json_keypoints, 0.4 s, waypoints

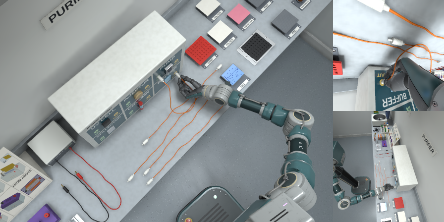R 663 -270 66, 100 6 0, -3 52 -85, 0, tips 14 39 125, 21 54 125, 4 53 123, -10 40 66, -22 39 59. Base. Camera 292 161 1483, 20 -19 -96, -65 -76 1
{"arm": {"points": [543.3, -276.3, 66.3, 663.4, -275.0, 74.8, 662.8, -264.5, 57.6], "thumb": [14.3, 38.6, 125.0], "index": [21.2, 54.5, 125.1], "middle": [3.9, 53.1, 123.4], "ring": [-9.7, 40.1, 66.2], "little": [-21.7, 39.4, 59.4]}, "base": [0.0, 0.0, 0.000]}

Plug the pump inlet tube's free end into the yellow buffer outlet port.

{"arm": {"points": [550.3, -276.1, 68.6, 670.3, -275.4, 77.9, 669.9, -264.7, 60.3], "thumb": [16.5, 41.9, 124.1], "index": [21.2, 54.3, 125.1], "middle": [3.8, 58.4, 126.3], "ring": [-9.8, 40.2, 65.5], "little": [-21.6, 39.5, 59.5]}}
